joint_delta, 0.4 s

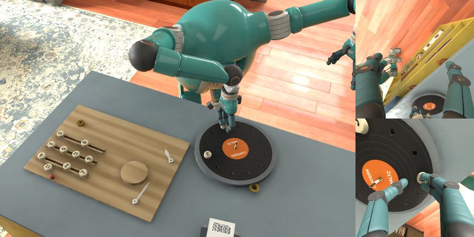R joints 142 61 -103 126 -76 68 87, 408 -86 55, 9 1 -100, -100 -3 -9, 26, tips 0 -23 146, 12 19 147, -12 20 147. L joints 137 112 -84 119 -65 105 38, 371 382 185, 0 0 -100, 100 -2 0, 126, tips 0 75 145, 12 -74 147, -12 -74 146. Torso joints 373. Base. Camera 1119 -456 986, -64 16 -75, 24 97 0

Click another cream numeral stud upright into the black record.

R522541522502544544435510t500501500i500507501m500507501 L501499501500501501501500i500501500m500500500 B500500500
